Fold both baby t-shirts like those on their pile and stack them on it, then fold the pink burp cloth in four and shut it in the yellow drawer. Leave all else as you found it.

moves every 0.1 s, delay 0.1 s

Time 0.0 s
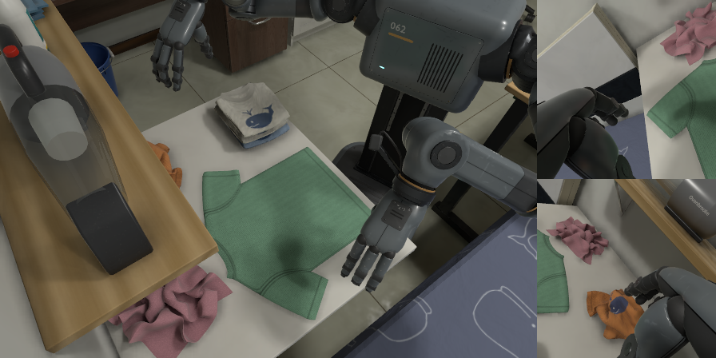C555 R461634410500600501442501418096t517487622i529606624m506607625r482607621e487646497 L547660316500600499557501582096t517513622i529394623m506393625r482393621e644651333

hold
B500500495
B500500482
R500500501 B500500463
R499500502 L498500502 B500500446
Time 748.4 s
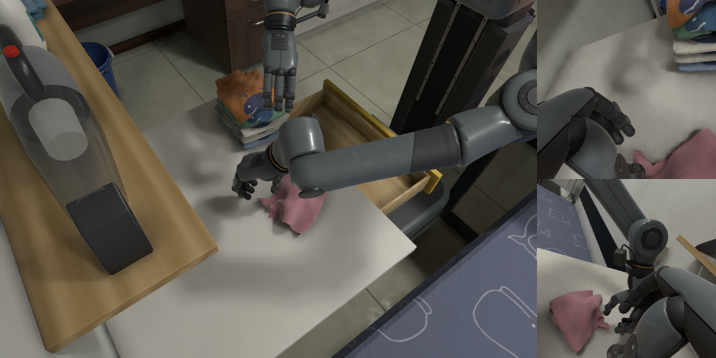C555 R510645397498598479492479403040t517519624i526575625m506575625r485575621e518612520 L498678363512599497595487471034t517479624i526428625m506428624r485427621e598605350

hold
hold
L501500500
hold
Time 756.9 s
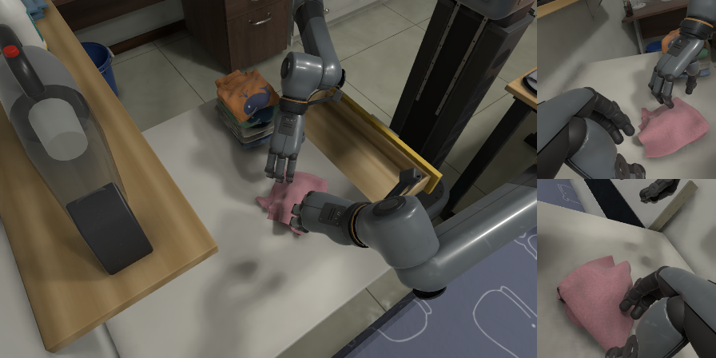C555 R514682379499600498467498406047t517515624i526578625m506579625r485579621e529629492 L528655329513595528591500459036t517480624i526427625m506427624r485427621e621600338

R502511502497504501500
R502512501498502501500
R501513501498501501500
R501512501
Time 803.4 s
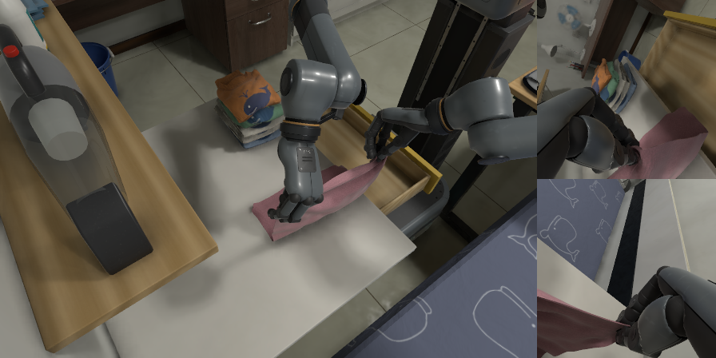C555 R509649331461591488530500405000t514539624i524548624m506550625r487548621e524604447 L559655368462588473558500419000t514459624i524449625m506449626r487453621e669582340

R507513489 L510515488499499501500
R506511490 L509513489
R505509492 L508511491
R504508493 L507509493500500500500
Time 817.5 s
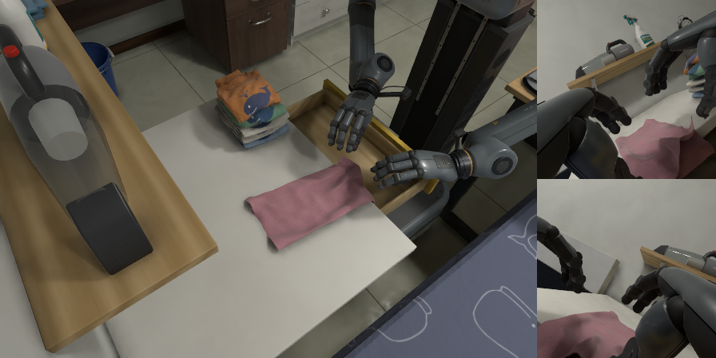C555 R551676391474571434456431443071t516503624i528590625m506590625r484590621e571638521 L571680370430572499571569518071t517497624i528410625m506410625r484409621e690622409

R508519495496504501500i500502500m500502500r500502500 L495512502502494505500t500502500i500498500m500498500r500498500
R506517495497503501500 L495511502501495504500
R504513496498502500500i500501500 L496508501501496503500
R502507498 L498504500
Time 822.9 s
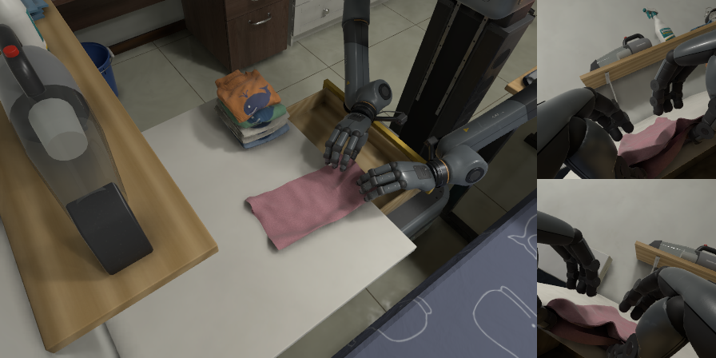C555 R548686384468565431453426452042t517519624i526577625m506577624r485575621e566641510 L561686367424565493560574529043t517483624i526424625m506424624r485424621e678631415

R501502501t500504500i499494500m500495500r500495500 L502502500t500496500i500504500m500504500r500505500
R501501501t500504500i500495500m500495500r500495500 L502502500r500505500
R501502501t500504500i500496499m500495500r500495500 L502502501t500495500i499505500m500505500r500505500
R501502501t500504500i500495500m500495500r500495500 L501502501t500496500i500505500m500505500r500505500
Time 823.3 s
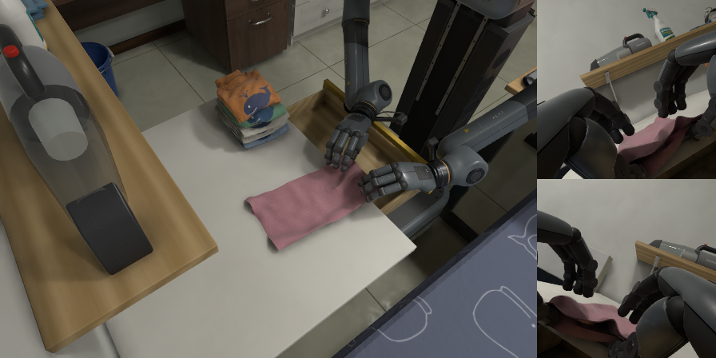C555 R549686384468565431453426452031t517523624i526569625m506571624r485570621e566641511 L561687367424565493560574529035t517479624i526428625m506427624r485430621e678631415

R501501501t500504500i500495500m500495500r500495500 L501502501t500495500i500505500m500506500r500505500
R501501501t500504500i500495500m500495500r500496500 Li500505500r500505500
R501502501t500504500i500496500m500495500r500496500 L501501500t500495500i500505500m500505500r500505500
Rt500505500i500496500m500495500r500496500 L502501500t500496500i500505500m500505500r500505500
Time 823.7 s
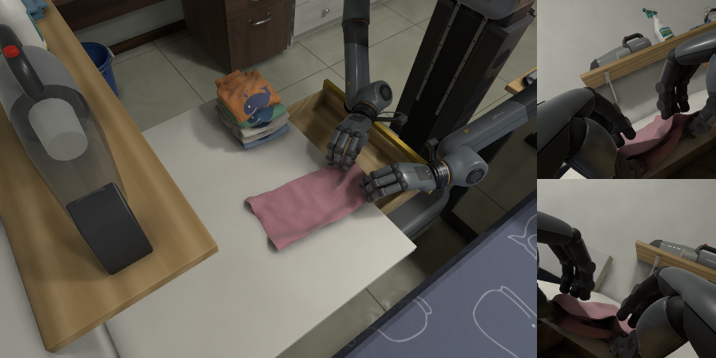C555 R549687385468565431453426452020t517528624i525563625m506564624r486564621e566641511 L562687367424565493560574529024t517474624i525434625m506433624r486436621e678631415

R500501501t500505500i500496500m500495500r500496500 L502501501t500495500i500505500m500505500r500504500
R501501502t500505500i500496500m500496500r500496500 L501501501t500495500i500505500m500505500r500504500
R501502502t500505500i500496500m500496500r500496500 L501502501t500495500i500505500m500505500r500504500
R501502502t500505500i499494500m500495500r501494500 L502502501t500495500i500505500m500505500r500506500
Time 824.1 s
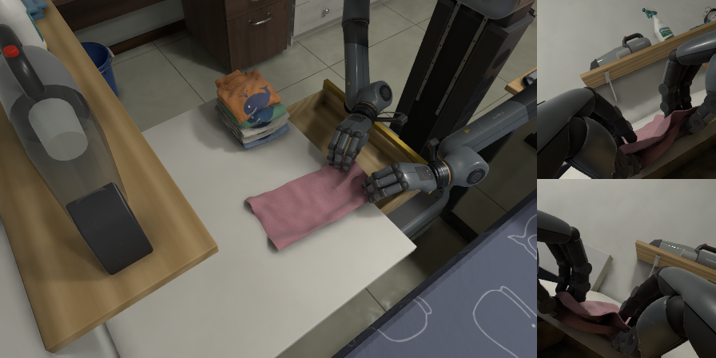C555 R550688385468565431453426452009t517533624i525558625m506559625r486559621e566641511 L562688367424565493560574529012t517469624i525440625m506439625r486441621e678631415

R501502501t500505500i499494500m500495500r501494500 L502502501t500495500i499505500m500505500r501506500
R502502501t500505500i499493500m500495500r501494499 Lt500495500i499506500m500505500r501506500
R501501500t500506500i499493499m500494500r501494499 Lt500494500i499506500m500505500r501506500
Rt500508499m500494499r500495500 Lt500494500i499507499m500506500r500505500
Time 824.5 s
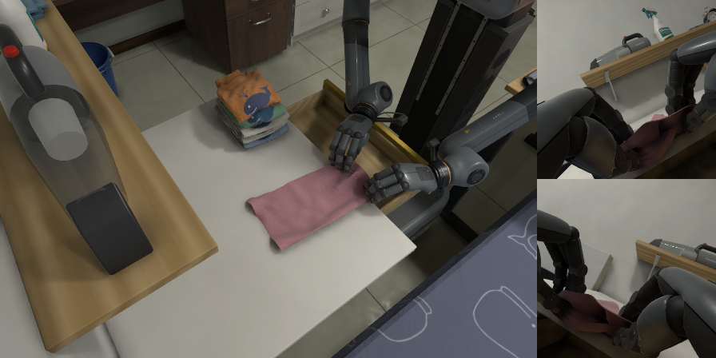C555 R550689386468565431453426452002t517536625i524554626m506554625r487551621e566641511 L563689368424565493560574529002t517464624i524445625m506445625r487448621e678631415

Ri500494498m500497498 Lt500493499i499507498m500506499
Rt501518494i499488496m500494497 Li500505499m500503499
Rt503527489i499483493m500491495 Lt502483494i499510496m500505497
Rt503530488i498481492m500489495 Lt503474490i499515494m500508496
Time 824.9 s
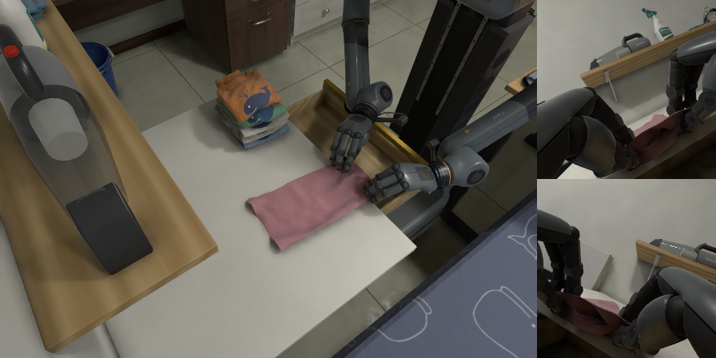C555 R550689386468565431453426452000t517537625i524553626m506554626r487548621e566641511 L563689368424565493560574529000t516464625i524448625m506447626r487452621e678631415

Rt503529488 Lt504470488i499517493m500509495
hold
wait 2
R499496500501500499500 L499496499501500499500
R498491499502500497500 L498491499502500497500
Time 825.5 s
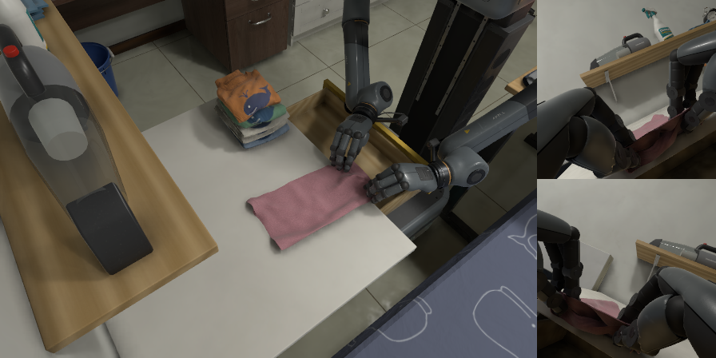C555 R550689386468565431453426452000t517537625i524552625m506554626r487548621e566641511 L563689368424565493560574529000t516464625i524449625m506448625r487452621e678631415

R497487499503500496500 L497487499503500495500
R496484499504500495500 L497485499503500495500
R496483499504500494500e522500506 L496483499504500495500
R496482498504500494500 L495482499505500494500
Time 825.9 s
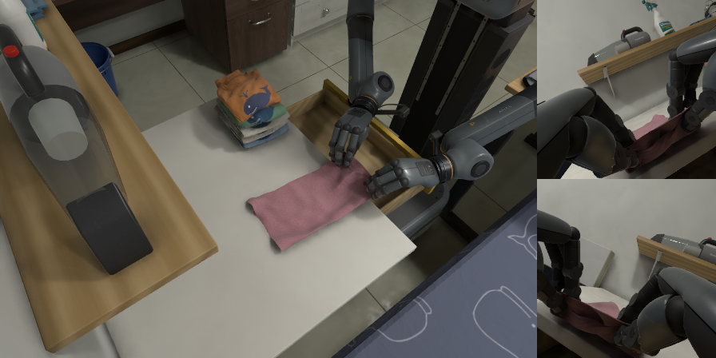C555 R549683385473570434448432448000t516537625i524552625m506554626r487548621e569641513 L562683367429570496565568533000t516464625i524449625m506448625r487452621e681629414

R495481498505500493500 L495482499505500493500
R494479498505500493500e539497495 L495481498505500493500
R493478499505501493500e538496491 L494479498506501492500
R492477498505501493500e521498491 L492479498506501491500
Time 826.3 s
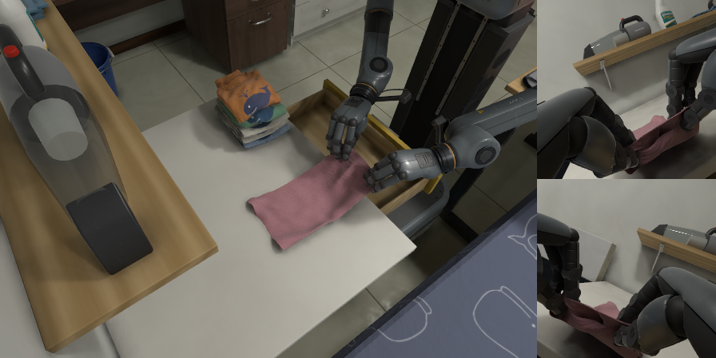C555 R547675384481577439441442444000t516537625i524551625m506554626r487548621e584640513 L560675367436577501572559538000t516464625i524449625m506448625r487452621e685627408

R491478498506500492500e490503496 L492479498506500491500
R492479498507500491500e466506500 L492478499507500491500
R493479500508500490500 L491477500507500490500
R494478501508500489500 L492477500507500490500
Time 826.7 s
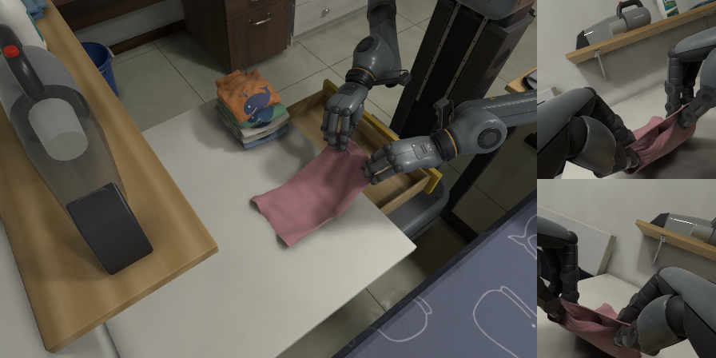C555 R544667384489583446435453440000t516537625i524551625m506554626r487548621e582641512 L557667366446584509578546542000t516464625i524449625m506448625r487452621e687623393

R495477502508499489500 L494476502507500490500
R495476503508499490500 L494476504507501489500e491486457
R494475505508500490500 L493476505507501489500e487486458
R492475506508500489500 L492476506507500489500e483489463
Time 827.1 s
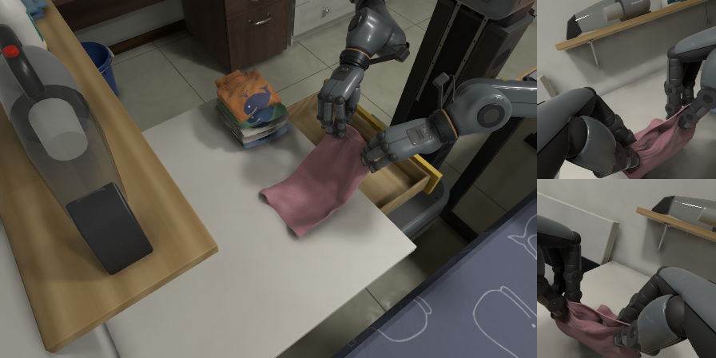C555 R542656385505590457429473435000t516537625i524551625m506554626r487548621e571642508 L554656368461590519585527546000t516464625i524449625m506448625r487452621e685619376

R491476508507500489500 L492475508507500490500
R492476508507500490500e478500486 L492476509507500490500
R493479508506500492500e478499487 L493480508506500491500
R493483506505500493500 L493483506505500493500e478515497
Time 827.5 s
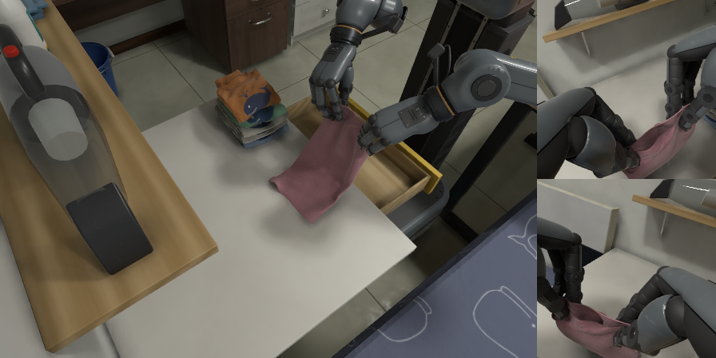C555 R539645389519592466426491433000t516537625i524551625m506554626r487548621e564642502 L551646371475592529587509549000t516464625i524449625m506448625r487452621e676615362

R495485506505500494500 L493484504504500494500e472545532
R495482508506500493500e483497487 L494481507505500493500e458557550
R495479511506500491500e475494487 L495479510506501491500e453541535
R495478512506499491500e479495487 L495479512506501491500e456522514
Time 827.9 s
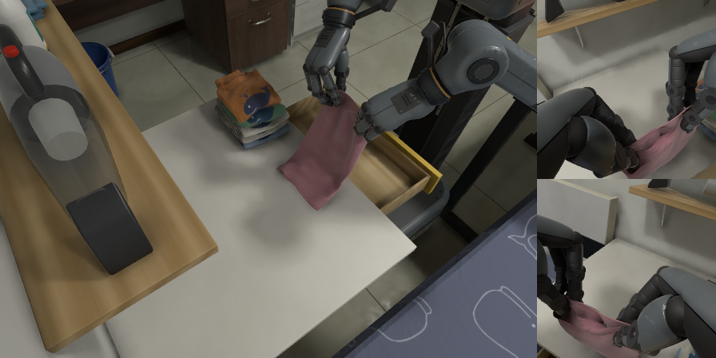C555 R537638392529592474426504433000t516537625i524551625m506554626r487548621e557642497 L549638375484592536587496549000t516464625i524449625m506448625r487452621e663630371

R496480512506499492500e487497485 L497481512505500491500e461512504
R499484511506500493500e487496490 L500483511505500492500e467508505
R501487511505500494500e483494497 L502486510504500494500e471508511
R503490512503500496500e488496500 L503490511503500496500e470514531
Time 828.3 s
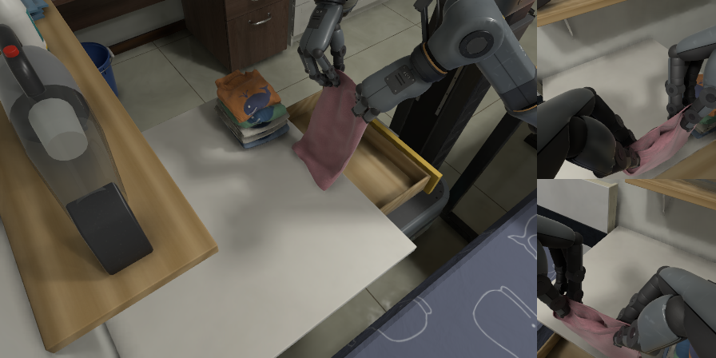C555 R536630397540590481427518434000t516537625i524551625m506554626r487548621e550640492 L549630380495590544586482547000t516464625i524449625m506448625r487452621e647637375

R505492512502500497500e497499500 L505493511502500497500e467516549
R508494511502500497500 L506495510501500497500e470512553
R509496510502500498500 L507497509501500497500e475505547
L506499506e486502529
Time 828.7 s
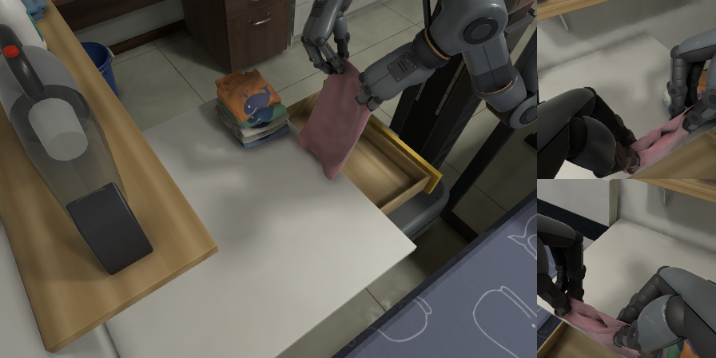C555 R539627403544588484428524435000t516537625i524551625m506554626r487548621e548639492 L551627385499589547585476547000t516464625i524449625m506448625r487452621e634642393

R502499502 Le495500510
R500500500500499499500
hold
hold
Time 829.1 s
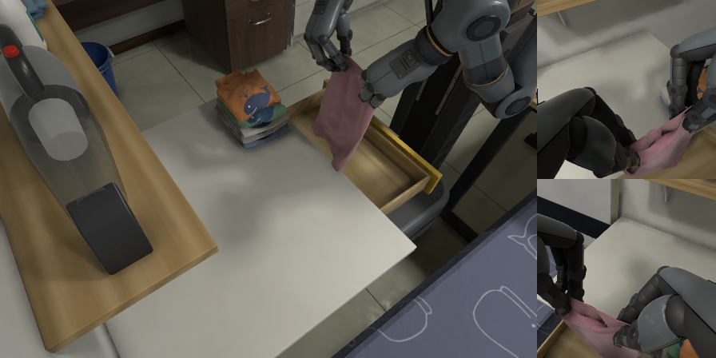C555 R540626404544588485429525435000t516537625i524551625m506554626r487548621e548639493 L552627386500588547585475546000t516464625i524449625m506448625r487452621e630643400

hold
hold
hold
hold
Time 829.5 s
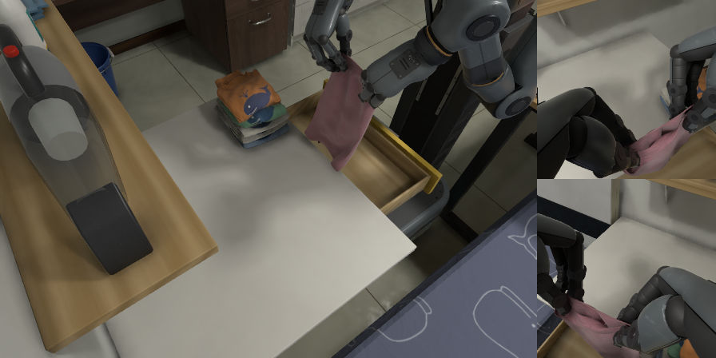C555 R540627404545588485429525434000t516537625i524551625m506554626r487548621e549639493 L552627386500588547585475546000t516464625i524449625m506448625r487452621e630643400

hold
hold
hold
hold
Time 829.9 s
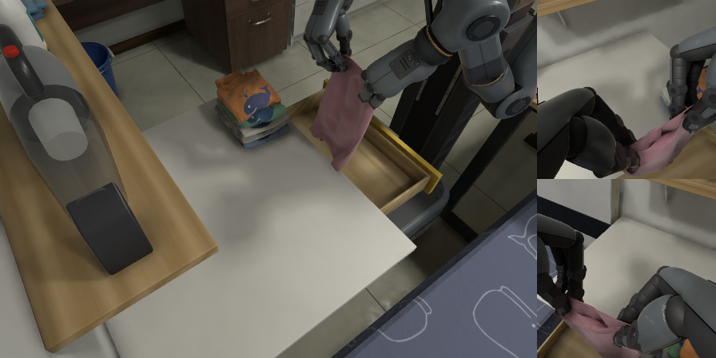C555 R540627404545588485429525434000t516537625i524551625m506554626r487548621e549639493 L552627386500588547585475547000t516464625i524449625m506448625r487452621e630643400

hold
hold
hold
hold
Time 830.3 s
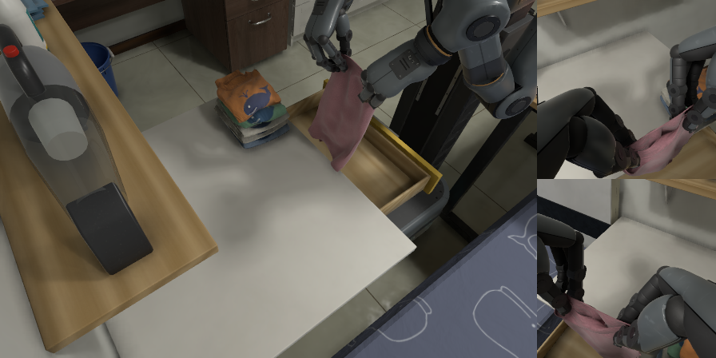C555 R540627404545588485429525434000t516537625i524551625m506554626r487548621e549639493 L552627386500588547585475547000t516464625i524449625m506448625r487452621e630643400

hold
hold
R500497500 L500497500
R500491500e499491499 L500491500e499491500
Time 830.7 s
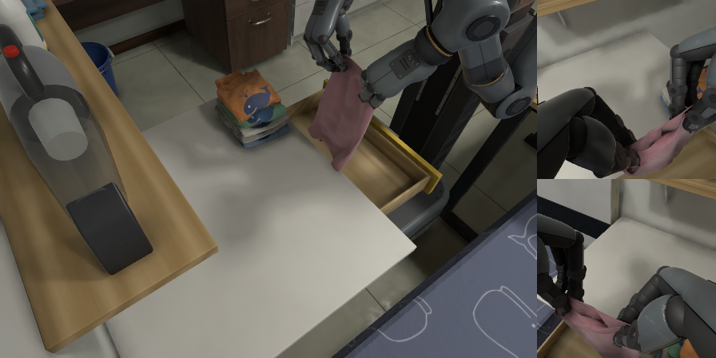C555 R540627404545588485429525434000t516537625i524551625m506554626r487548621e549639493 L552627386500588547585475547000t516464625i524449625m506448625r487452621e630643400

R500484500e500483500 L500484500e501483501
R500482500e500480501 L500482500e502480501
R501486501e500485501 L500486500e501485500
R500493501e500493500 L500493500e501493500
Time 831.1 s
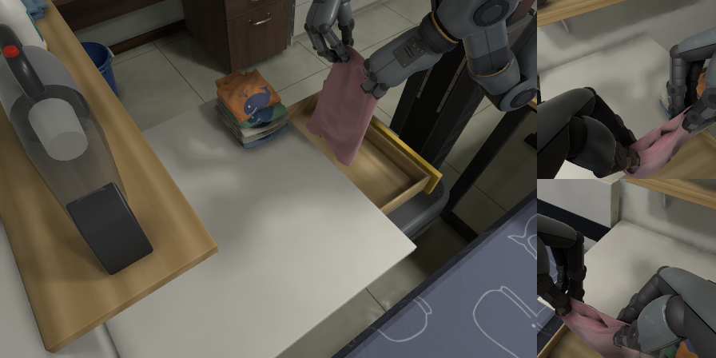C555 R540620403545588485429525434000t516537625i524551625m506554626r487548621e548633492 L552620386500588547585475547000t516464625i524449625m506448625r487452621e630637400

hold
hold
hold
hold
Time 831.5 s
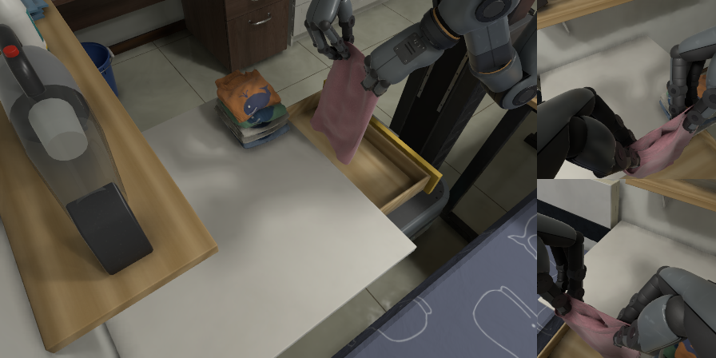C555 R539619404545588485429525434000t516537625i524551625m506554626r487548621e548632493 L552619386500588547585475547000t516464625i524449625m506448625r487452621e630635400

hold
hold
hold
hold
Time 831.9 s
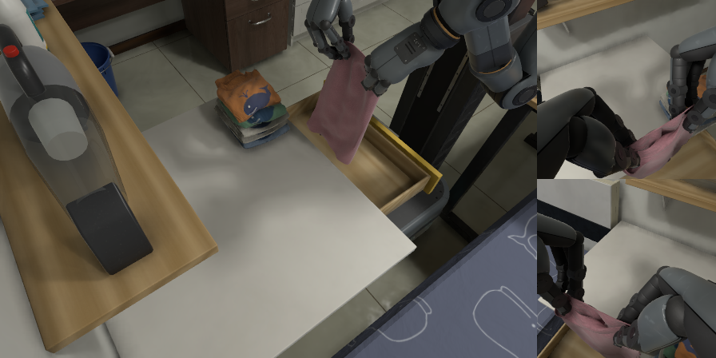C555 R539619404545588485429525434000t516537625i524551625m506554626r487548621e548632493 L552619386500588547585475547000t516464625i524449625m506448625r487452621e630635400

hold
hold
R500503502 L501503502
R500506503 L501506504
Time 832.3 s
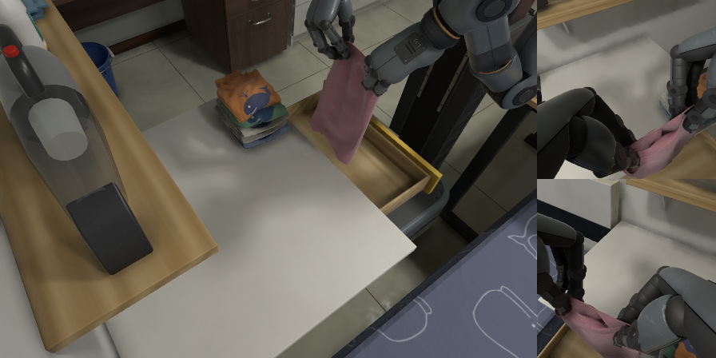C555 R539619404545588485429525434000t516537625i524551625m506554626r487548621e548632493 L552619386500588547585475547000t516464625i524449625m506448625r487452621e630635400

R501508504 L501508505
R501509505 L501509505
R501511505500501501500 L501510505
R501512504 L502511504500500501500
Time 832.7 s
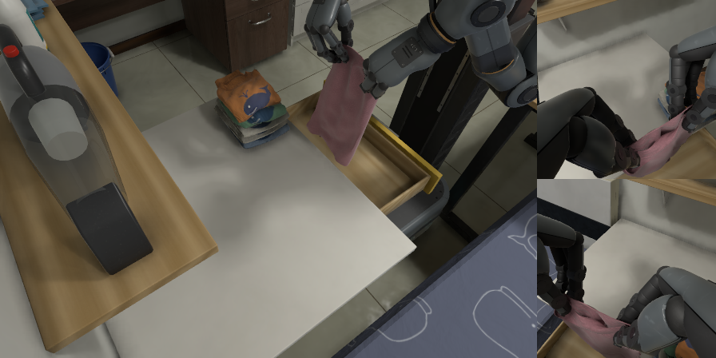C555 R540623405545588485429525435000t516537625i524551625m506554626r487548621e550632496 L552623388500588547585475546000t516464625i524449625m506448625r487452621e634636402

R502513504499500502500 L502513504499500502500e516500513
R502514504499500503500 L502514503498500503500e517499517
R502516503498500503500 L502515503497500503500
R501517502497500503500 L501517502497500503500e525498501
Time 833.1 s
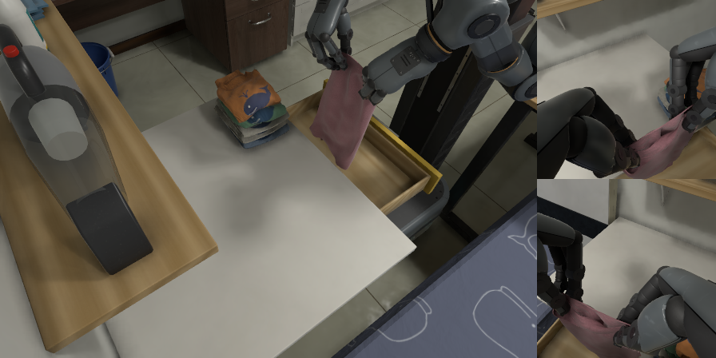C555 R540628407542589484428522435000t516537625i524551625m506554626r487548621e553632503 L553628389498589546586478547000t516464625i524449625m506448625r487452621e640636407

R499517500497500503500 L499518499498500504500e528498491
R497518498497500504500 L498518498498500504500e528497486
R496520497497500504500 L497519497497500504500e526495487
R496520497497500504500 L496520497497500505500e522495494
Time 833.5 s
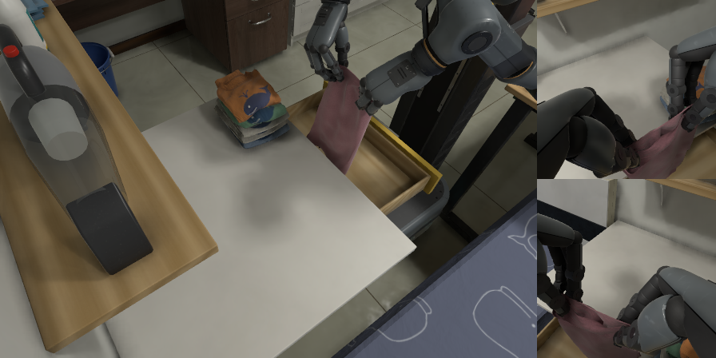C555 R539637407537591480427515434000t516537625i524551625m506554627r487548621e557632511 L552637389493591541587485548000t516464625i524449625m506448625r487452621e651634404

R496521497497500505500 L496521498497500505500
R496521498497500505500 L496522498497499505500
R498520499497500504500 L498520499497499505500
R501518501497500504500 L502518501497500504500
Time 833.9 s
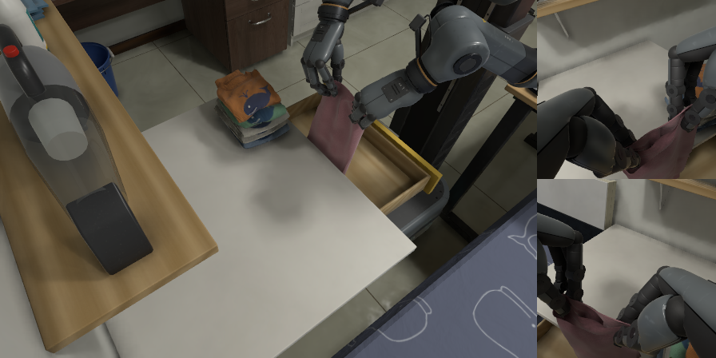C555 R538646405531592476426507433000t516537625i524551625m506554627r487548621e559631516 L550646388486592537587493548000t516464625i524449625m506448625r487452621e659633404

R508516506497501504500 L510515506497500504500
R516514511497501504500 L516513511497500504500
R519512513497500504500 L518512513497500504500
R517513513497500503500 L518513513498500503500
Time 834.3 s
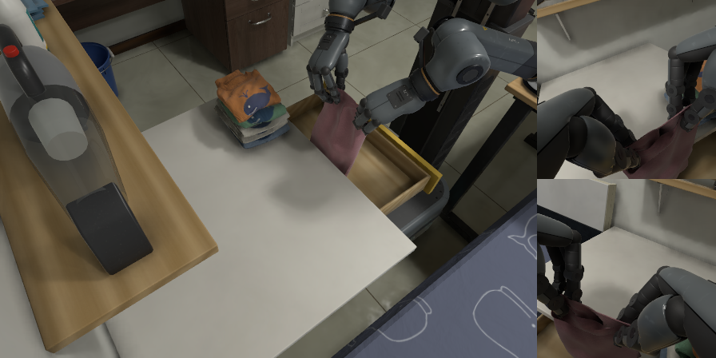C555 R542653408525593472426500433000t516537625i524551625m506554627r487548621e566630523 L555653390481592533588501548000t516464625i524449625m506448625r487452621e669629409

R515515511498500502500 L516514511498500502500
R515516510499500502500 L514515510499500502500
R514516510499500502500 L514516510499500502500
R514516510499500502500 L514516510499500502500
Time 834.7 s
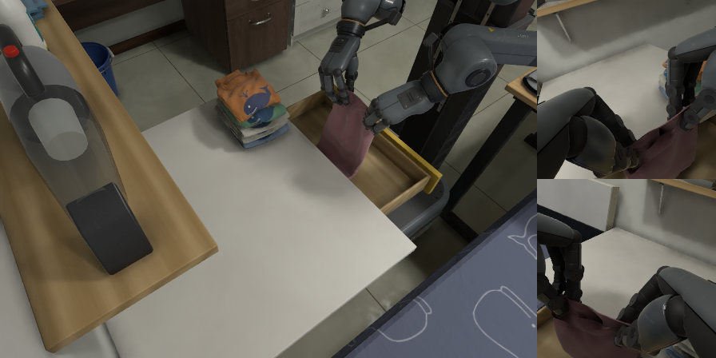C555 R548658413522593469426495433000t516537625i524551625m506554627r487548621e575626531 L561658395478593531588505548000t516464625i524449625m506448625r487452621e679623416

R513516510499500501500 L513516509499500502500
R512516509499500501500 L512516509
R512516508499500501500e512492510 L512516509499499501500
R512515508499500501500 L512515508
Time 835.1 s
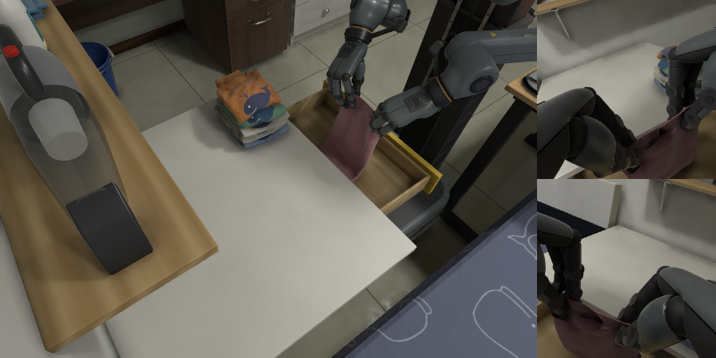C555 R554666417519593468426492433000t516537625i524551625m506554627r487548621e582623536 L567666399475592529587508548000t516464625i524449625m506448625r487452621e685617420

R512514509499500501500 L512514508499500501500
R511514509 L512513508
R511513508 L511513508
R510513507500500501500 L510513507500500501500
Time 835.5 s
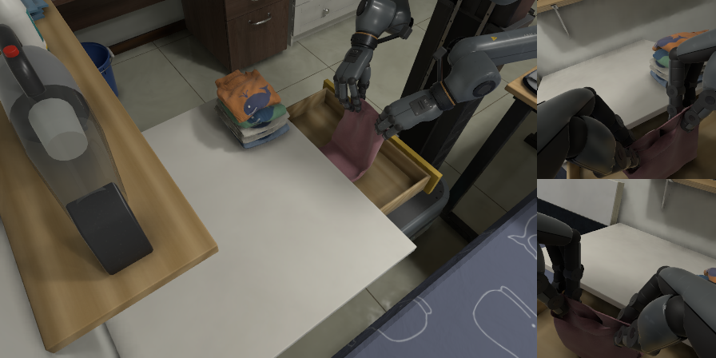C555 R559672421518592467426491433000t516537625i524551625m506554627r487548621e587619539 L572672403474592528587510548000t516464625i524449625m506448625r487452621e689612424

R509512506499500501500 L510512507499500501500
R509511506 L510511506
R508510506 L508509506
R507509506 L508509506
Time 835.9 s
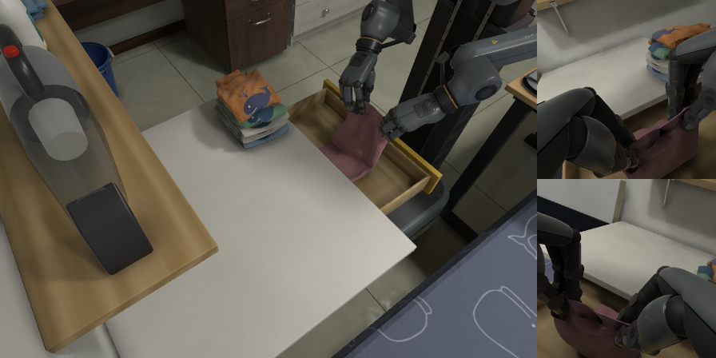C555 R563677424518592466426489433000t516537625i524551625m506554627r487548621e593617541 L576677406473592527587511548000t516464625i524449625m506448625r487452621e692609427

R506508505 L507508505
R507508505 L506508504
R506507504500500501500 L506508504
R505506503 L505506503
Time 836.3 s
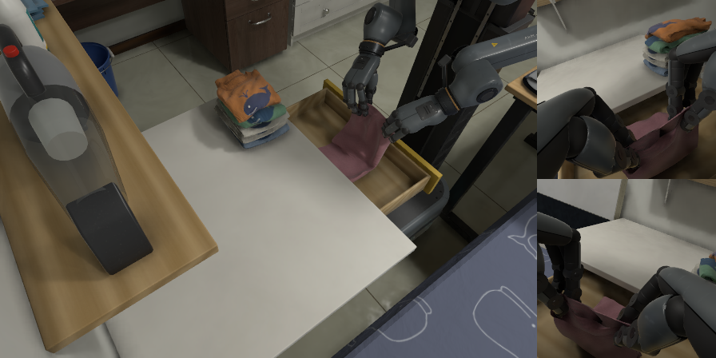C555 R566681426518592466426489433000t516537625i524551625m506554627r487548621e597615541 L579681408473592528587511548000t516464625i524449625m506448625r487452621e693607429

L503503502
hold
hold
hold
hold
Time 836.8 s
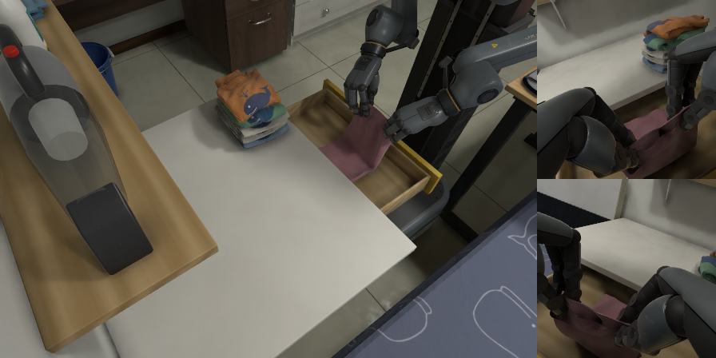C555 R567682426517592466426489433000t516537625i524551625m506554627r487548621e600614541 L580682409473592528587511548000t516464625i524449625m506448625r487452621e693606430

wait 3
R500500501
R501500501
R502500502 L502500502
R504500503e500498503 L504500503
R505500505500500499500e501496504 L506500505
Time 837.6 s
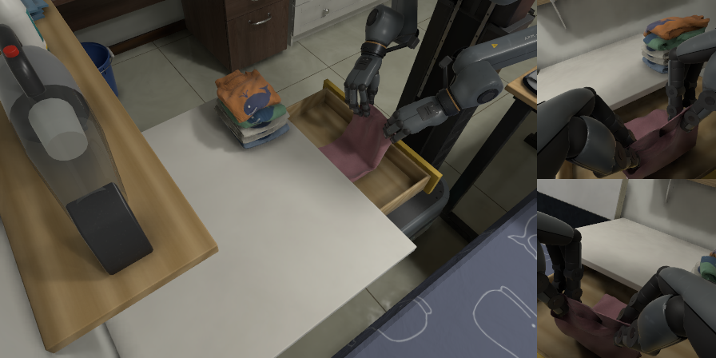C555 R568682427517592466427489433000t516537625i524551625m506554627r487548621e600614541 L580682409473592528587511548000t516464625i524449625m506448625r487452621e693606430

R507500506e504494504 L507500506501500499500
R507500506501500499500 L508500506
R508500506502500498500 L508500506501500499500
R508500506 L507500506501500498500
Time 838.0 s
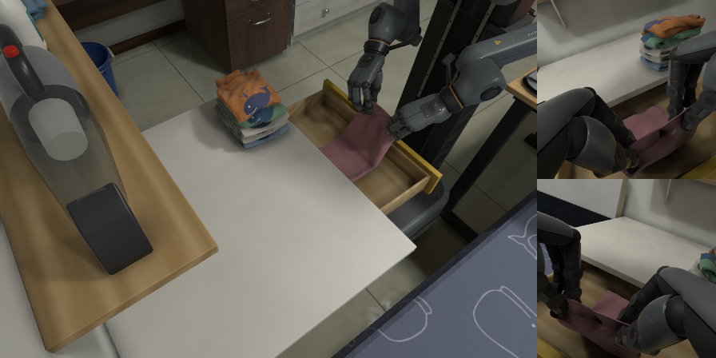C555 R570682429518592466426490433000t516537625i524551625m506554627r487548621e601612543 L583682411474592528587510548000t516464625i524449625m506448625r487452621e695603431

R507500505501500498500 L506499505501500498500
R505500504 L505499504501500499500
R503500503501500499500 L504500503501500499500
hold
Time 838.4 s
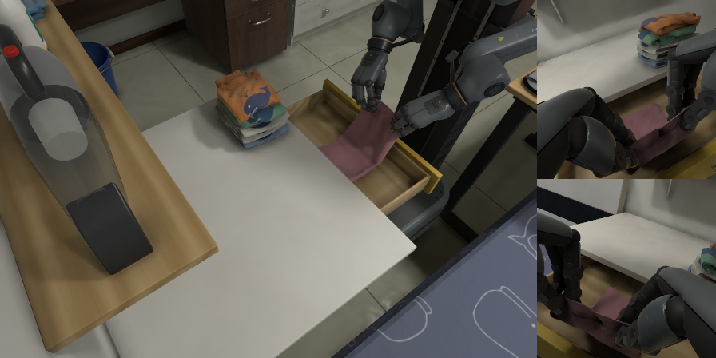C555 R573682431520592468426493433000t516537625i524551625m506554627r487548621e602610544 L586682414476592530587507548000t516464625i524449625m506448625r487452621e696601432

R501500500
hold
hold
R499500500
R497500498 L497500498
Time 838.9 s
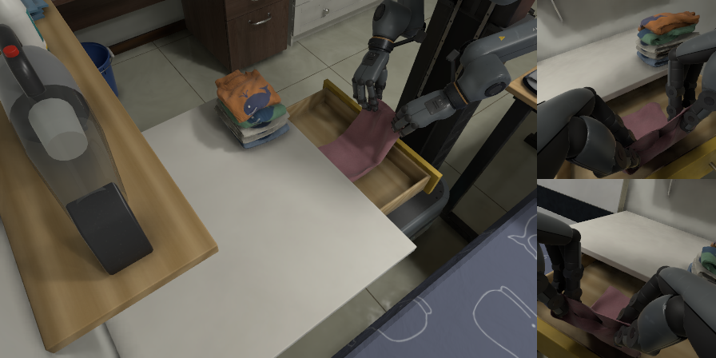C555 R574682432521593469426494433000t516537625i524551625m506554627r487548621e603609544 L587682414477592530587506548000t516464625i524449625m506448625r487452621e696600433

R494500496499500501500 L494500496500500501500
R492500495 L492500495499500501500
R490500494499500501500 L491501494499500501500
R489501494499500501500 L489501493499500501500
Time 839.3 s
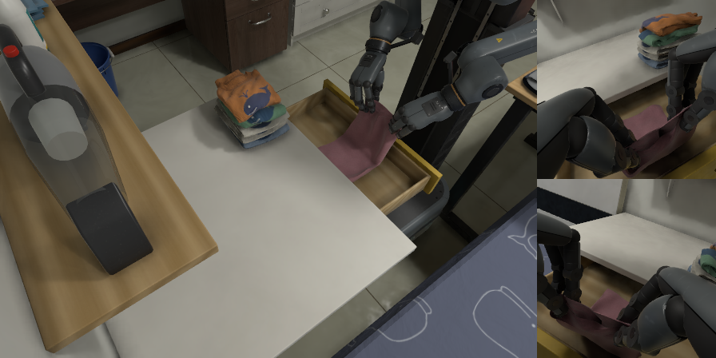C555 R571682430520592468426492433000t516537625i524551625m506554627r487548621e601611543 L584682412476592529587507548000t516464625i524449625m506448625r487452621e695602432

R488501493499500502500 L488501493499500502500
R487502492499500502500 L488502493499500502500
R487502492499500502500 L487503492498500502500
R485502492499500502500 L485503491498500502500
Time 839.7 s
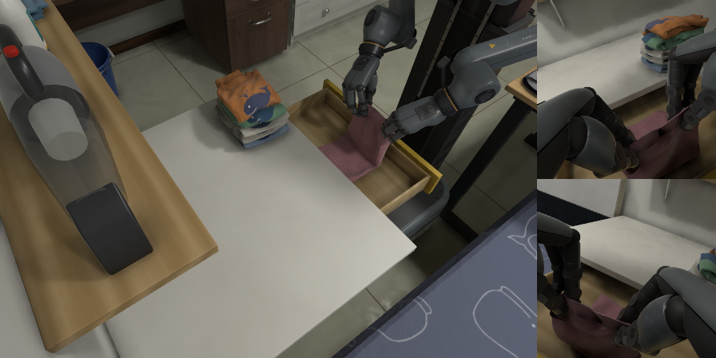C555 R566683427518592466426490433000t516537625i524551625m506554627r487548621e598614541 L579683409473592528587510548000t516464625i524449625m506448625r487452621e692607430

R484503491498500502500 L484503491499500502500
R484505490498500502500 L484505490499500502500
R483506490498500503500 L484506490498500502500
R483507491498500503500 L484507490498500503500
